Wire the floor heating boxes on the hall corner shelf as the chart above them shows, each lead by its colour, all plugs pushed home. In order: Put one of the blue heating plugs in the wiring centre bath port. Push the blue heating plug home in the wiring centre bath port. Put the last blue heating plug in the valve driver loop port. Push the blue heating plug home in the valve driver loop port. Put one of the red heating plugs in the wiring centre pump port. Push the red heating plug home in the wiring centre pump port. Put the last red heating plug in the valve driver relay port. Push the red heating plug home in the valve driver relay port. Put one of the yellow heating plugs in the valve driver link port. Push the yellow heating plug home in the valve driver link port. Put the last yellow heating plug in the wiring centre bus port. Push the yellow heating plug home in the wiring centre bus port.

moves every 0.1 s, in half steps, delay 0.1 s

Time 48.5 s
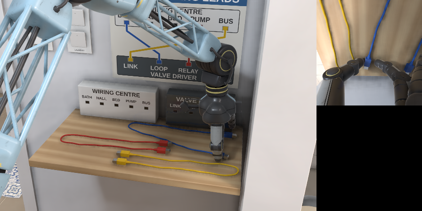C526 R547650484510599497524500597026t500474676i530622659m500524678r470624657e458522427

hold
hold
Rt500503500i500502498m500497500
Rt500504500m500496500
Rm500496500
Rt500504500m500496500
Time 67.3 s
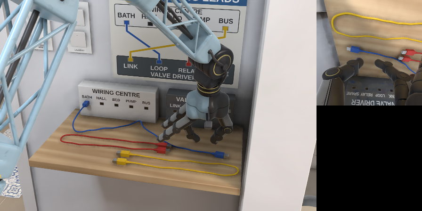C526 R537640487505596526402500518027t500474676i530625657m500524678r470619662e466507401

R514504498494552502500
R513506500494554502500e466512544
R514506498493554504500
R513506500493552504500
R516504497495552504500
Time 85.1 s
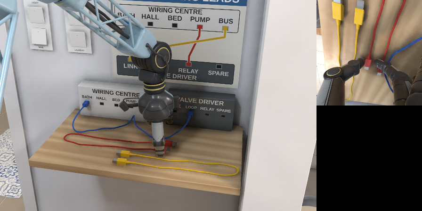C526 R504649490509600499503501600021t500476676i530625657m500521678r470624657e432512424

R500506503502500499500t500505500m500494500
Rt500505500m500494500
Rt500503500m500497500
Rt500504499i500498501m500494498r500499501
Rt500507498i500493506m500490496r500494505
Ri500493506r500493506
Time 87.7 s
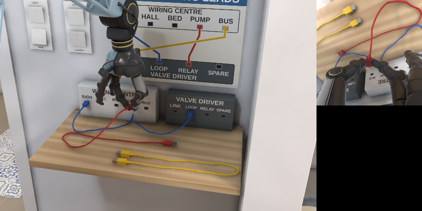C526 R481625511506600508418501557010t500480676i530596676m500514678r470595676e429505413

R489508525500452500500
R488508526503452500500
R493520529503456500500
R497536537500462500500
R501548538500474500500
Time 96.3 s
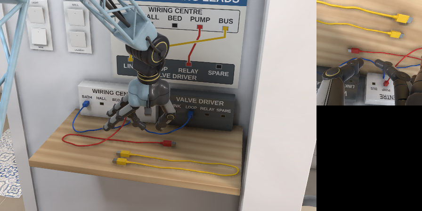C526 R497638497502596528400500507026t500474676i530624657m500524678r470623658e446500400

R500500500
hold
hold
hold
R497520503498498501500
R494538505
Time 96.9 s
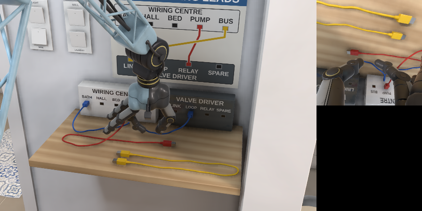C526 R497639497502596528400500507026t500474676i530624657m500524678r470623658e447500401

R499538517
R504524523
R504518523
R503518516
R501514504
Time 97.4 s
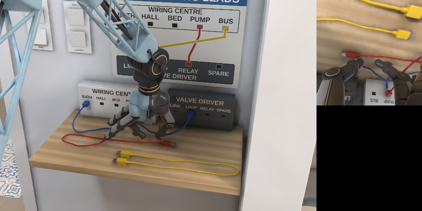C526 R497647501501596527400500507026t500474676i530624657m500524678r470623658e450504407

R498512494
R493506480
R490502467
R489500459e489486478
R489500462t500499500
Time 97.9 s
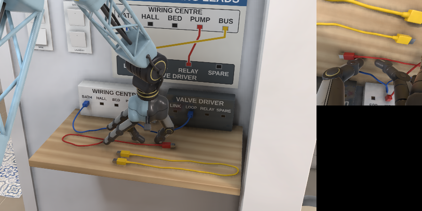C526 R496649498502596528400500507026t500474676i530624657m500524678r470623658e450504406

R492500478
hold
hold
hold
R500476500
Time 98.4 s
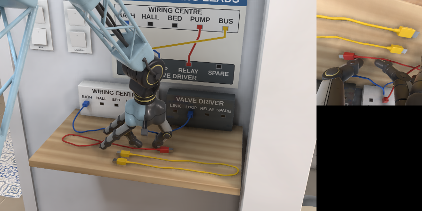C526 R494649493502596528400500507027t500474676i530624657m500524678r470623658e449502403

R500450500
R500428500
R503422500500502500500
R506430498496520501500
R509444498494540502500
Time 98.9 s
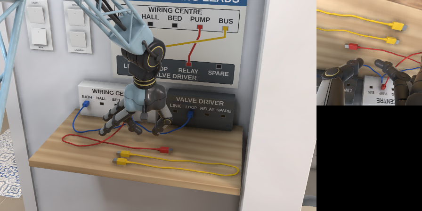C526 R495636493502596528400500507027t500474676i530624657m500524678r470623658e445498396

R513470500493554501500
R517492499491564502500
R518500500491570505500e468512540
R520502499492574506500e469516544
R520500496492574506500e474518543
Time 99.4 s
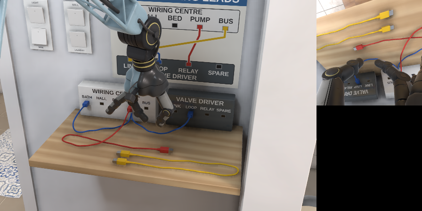C526 R499629492511598518416499555027t500474676i530624657m500524678r470623658e436498399

R520502496492574506500e479522544
R521500498494574508500e485522544
R521502498496574508500e489524543
R520526496498562507500
R514554498497546505500
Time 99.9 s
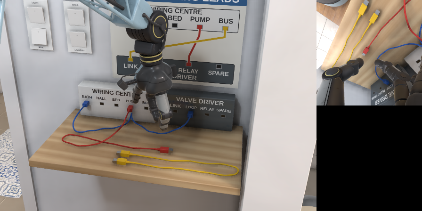C526 R504629491512599504472499596027t500473676i530624657m500524678r470623658e431503410

R507566499498526504500
R503558500
R500534497
R499514498
hold
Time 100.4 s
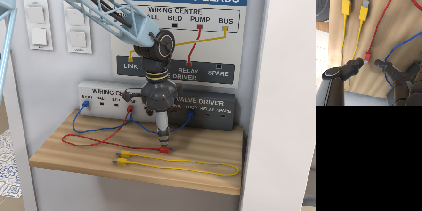C526 R506642491509600501494500600027t500474676i530624657m500524678r470623658e433510419

hold
R503514500499506498500
R503528500499510498500
R501532502500508500500
R502526499
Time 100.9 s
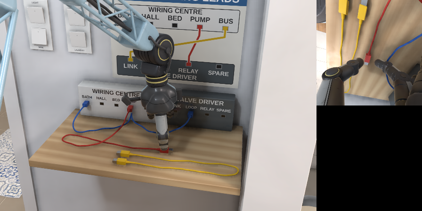C526 R506645491510599500497500600027t500474676i530624657m500524678r470623658e432511422

R502520499
R500516500
hold
hold
R498506501
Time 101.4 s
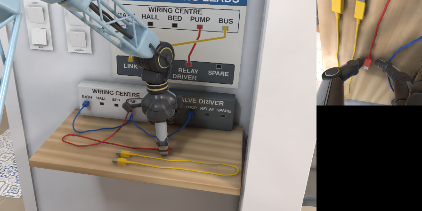C526 R507650490510600500499500600027t500474675i530624657m500524678r470623658e433513424

hold
Rt500501501m500498500r500501499
Rt500504500m500495500
hold
R500506503502500499500t500504500m500495500r500502498
R500506503t500504500m500495500
Rt500504500m500495500
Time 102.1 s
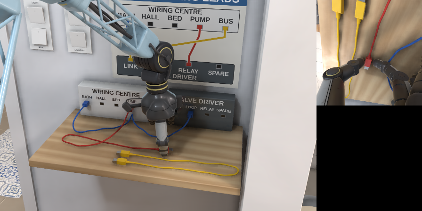C526 R507650490510599499499501600020t500475676i530624657m500519678r470622659e433513424

Rt500505500m500495500
Rm500495500
Rt500505500m500495500
Rt500503499m500497499
Rt500506498i500495504m500492497r500500499
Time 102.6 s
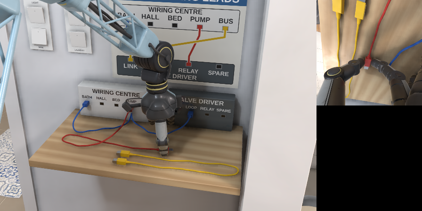C526 R507649490510599499499501600014t500476676i530624657m500513679r470622660e433513424

R500506503t500508497i500493506m500490495r500496503
R500500503t500512497i500492506m500485494r500493505
R500490503t500512497i500492506r500494505
R500478500t500511496i500492506m500486494r500496503
R500464500i500492505r500498501e490486485
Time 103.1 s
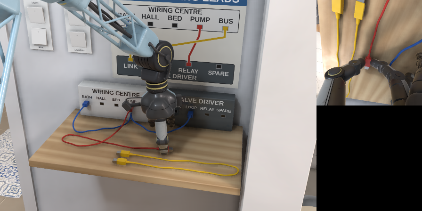C526 R507648491510599500499500600011t500478676i530615664m500512678r470611669e433513423

R500448500500498500500i500492505r500498501e489482481
R503436500500494500500i500492505r500498501e492480472
R515436503500482500500i500492505r500495503
R523446509500470500500i500492504r500495503
R532466513500460500500i500491504r500495503
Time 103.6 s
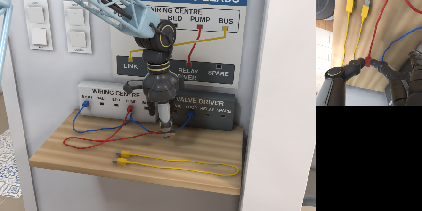C526 R508634491510599501489500599011t500478676i530603672m500512678r470606671e432508417

R535486510499454498500
R536496514500452500500
R534496516500452500500
R537494513500452500500
R534496513500452500500
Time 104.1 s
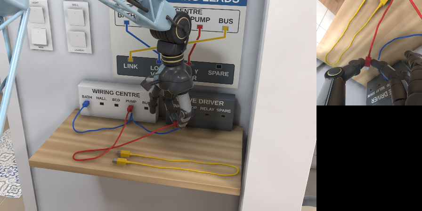C526 R517630495509599505448500586011t500478676i530595675m500512678r470603673e441508415

R536496514500452500500
R536494514502452499500
R537494513502452499500
R537494513502452499500e534510503
R536496514500454500500
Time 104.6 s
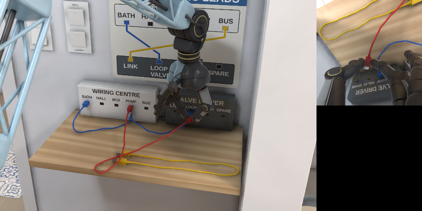C526 R527629499506599508416501554011t500478676i530595675m500512678r470602673e452510415

R534496516500454500500
R537494513502452499500
R537500516502454499500
R532518528502462499500
R528538539500472500500
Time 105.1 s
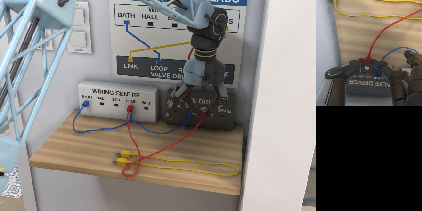C526 R537628503502599510401501513011t500478676i530595675m500512678r470602673e462514416

R519546541500486500500
R511542535502496499500
R504524520
hold
R500500500
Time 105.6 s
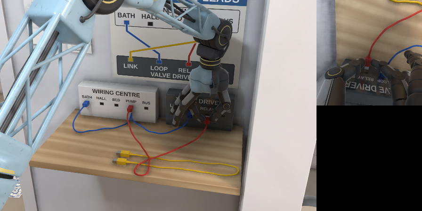C526 R540638512501599511400501504011t500478676i530595675m500512678r470602673e469523423

hold
R498500501
R501500510500496503500
R501502517498494504500
R503504519
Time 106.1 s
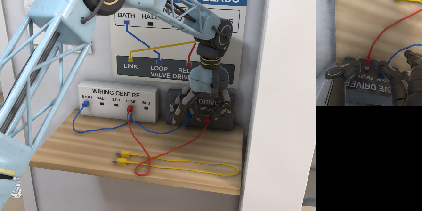C526 R540638513500599511400500502011t500478676i530595675m500512678r470602673e470524424

R501500517
R502498514
R503500513
R503500510
R503498510
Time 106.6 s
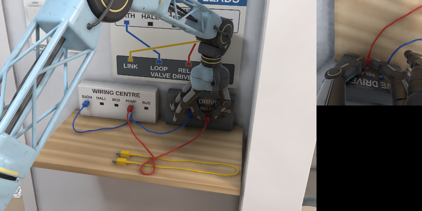C526 R541638517499600510400499501011t500479676i530595675m500512678r470602673e472527427

R502500509
hold
hold
Rt500507498i500499501m500489496r500499500
R499500498t500502500i500500501m500497499
R496500493510504499500t500499500i500500499m500501500r500501500
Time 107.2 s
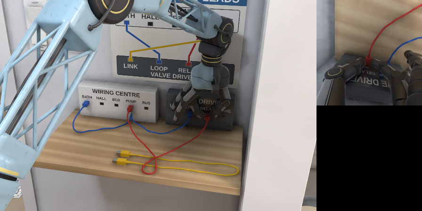C526 R541638518499600510400499501011t500479676i530595676m500513678r470602674e472528427

R494502484521508498500i500500499
R495500478527512498500t500499500e487450451
R493500477526510497500i500501500m500501500
R495504478517506499500t500497500i500502499m500504500r500501499
R496506480t500495499m500505499
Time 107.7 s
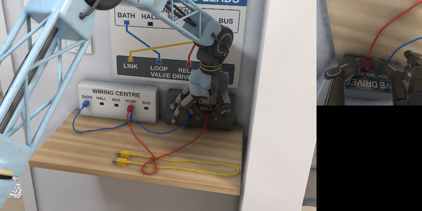C526 R540638515502596526400500508015t500477676i530595675m500514678r470603673e470519418

R498506488i500505498m500504500r500503497
Rt500498500i500512494m500505500r500511493
Rt500501500i500520489r500514491
Rt500502500i500516490r500513490
Rt500501500i500517488m500498500r500512490
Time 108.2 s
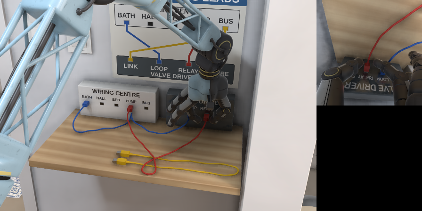C526 R539639512502596529400500509025t500473676i530608669m500521678r470613667e470517415

R501500502t500504500m500495500
Rm500495500
Rt500504500m500495500
Rt500504501m500495500
Rt500504501m500495500
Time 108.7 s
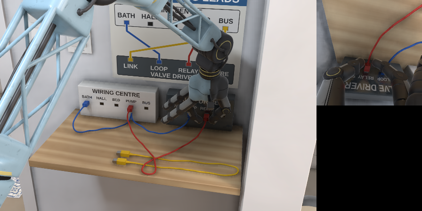C526 R540639512502596529400500509017t500477675i530624658m500517678r470625657e470517415

Rt500504500m500495500
Rt500506500m500494500
Rt500506500m500494500
Rt500505500
Rt500504498m500494497
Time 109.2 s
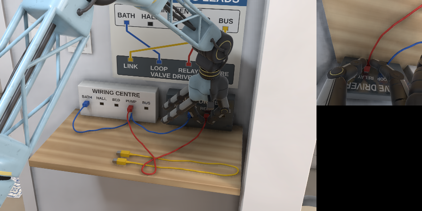C526 R540639512502596529400500509004t500483676i530624658m500510679r470625657e470517415

Rt500509496i500497502m500486494r500497503
Rt500513495i500493506m500480491r500492506
Rt500513495i500491508m500480491r500492507
Ri500493506r500492506
R500500503i500494504r500492506
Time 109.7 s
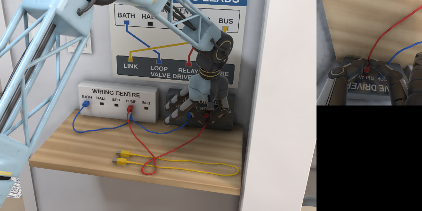C526 R540639512502596529400500509000t500484676i530616664m500507678r470618662e470517415

Ri500495503r500492506
R501500507i500497502r500492505
R500500513i500501499r500492505
R501500517i500503498r500495503
R501500520r500495503
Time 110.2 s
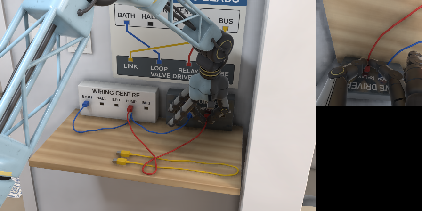C526 R540639513502596529400500510000t500484676i530605672m500507678r470606671e471518416

R501502517
hold
R500500506
R497500500
R497502497
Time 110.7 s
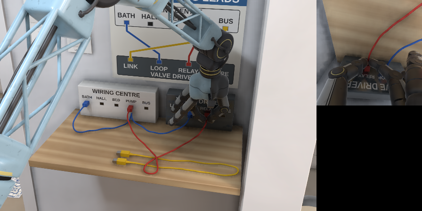C526 R540639514502596529400499510000t500484676i530605672m500508678r470602674e471518417

R499502496
Rr500499500
hold
Rt500512495m500483492r500498501
Rm500482491r500497501
Ri500505497
R499498498t500507496i500509494m500490494r500505497
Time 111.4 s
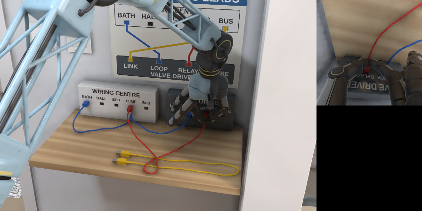C526 R540639513502596530400500509000t500484676i530605672m500507678r470599675e471518416

R499494498t500497499m500505498r500517490
R496486495t500491500i500511491m500515500r500523485
R497476490t500489500m500517500r500518488
R496460485m500513501r500512490
R490450479499498498500t500496500i500506495
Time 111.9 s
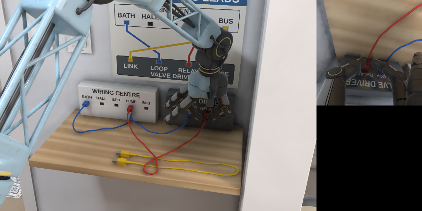C526 R539636512502596529400500509018t500478676i530615665m500519678r470619662e470516414

R467446467494488500500m500501500
R441448461493478501500
R423458458490470501500i500506495
R418468459489468499500
R428478467489472499500e462476477
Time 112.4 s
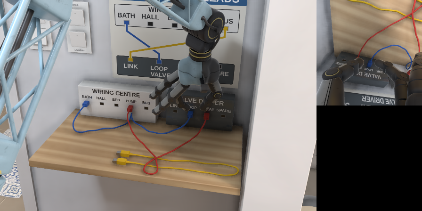C526 R528623504499597526400501495027t500473676i530617664m500524678r470624657e462507404

R448484476490480501500i500505496
R473492486i500505496
R493498495498496501500i500505496
hold
hold
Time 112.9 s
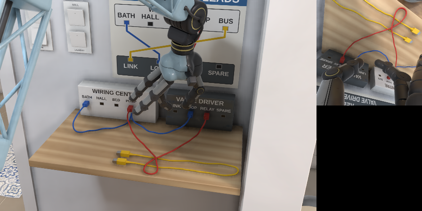C526 R517620498496598520402501480027t500473676i530623659m500524678r470624657e456502400

hold
hold
hold
Re501492504
Re504488507
R498502501e504486507
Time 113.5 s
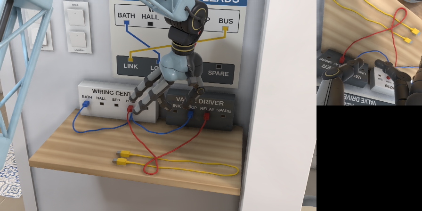C526 R517620498496598520402500480027t500473676i530625657m500524678r470624657e457502400

Re506486508
Re506482508
Re506478510
Re507478512
Re509476511
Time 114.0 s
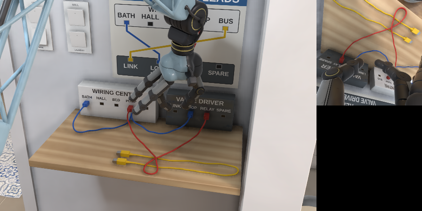C526 R516620498496598520402500479027t500473676i530625657m500524678r470624657e458497402

Re510474512
Re509472514
Re510472515
Re513472515
Re513470515
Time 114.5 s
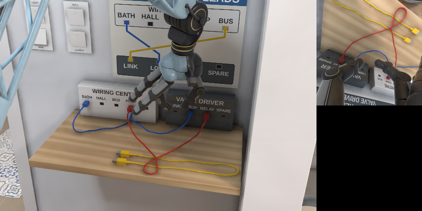C526 R516620498496598519402500480027t500473676i530625657m500524678r470624657e460490406

Re513470515
Re513472515
Re513474515
R500500500e513474515
Re513474515
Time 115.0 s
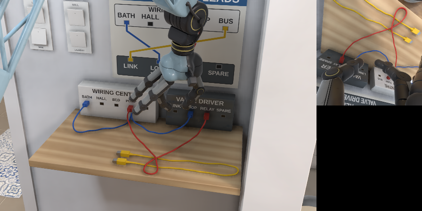C526 R516620498496598520402500479027t500473676i530625657m500524678r470624657e464483410

Re513474515
Re513474515
Re514476517
Re514476517
Re516476516
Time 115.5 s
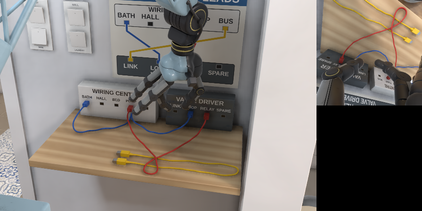C526 R516620498496598519402500479027t500473676i530625657m500524678r470624657e467476414

Re516476516
Re514476517
R500498500e514476517
Re514478514
Re512484511
